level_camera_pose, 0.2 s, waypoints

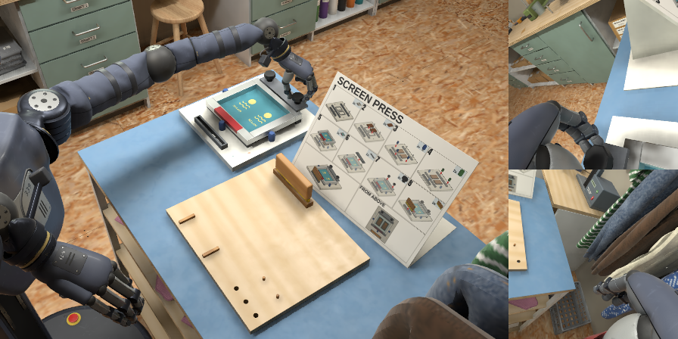R -236 734 425, 0 100 0, 99 0 -15, 96, tips 15 -12 123, 21 106 124, 4 106 125, -13 107 122, -28 104 102. L 132 985 1239, 0 100 0, -98 0 21, 29, tips 16 -25 124, 24 -69 125, 6 -69 125, -10 -41 57, -22 -41 52. Base. Camera 1933, 0 72 69, 100 0 0
R441684356500600500599500485096t500500500i500500500m500500500r500500500l500500500 L533746560500600500402500521029t500500500i500500500m500500500r500500500l500500500 B500500500

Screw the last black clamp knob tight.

L533746560500600500401500510031t500501500i500498500m500498500r500500501l500501501
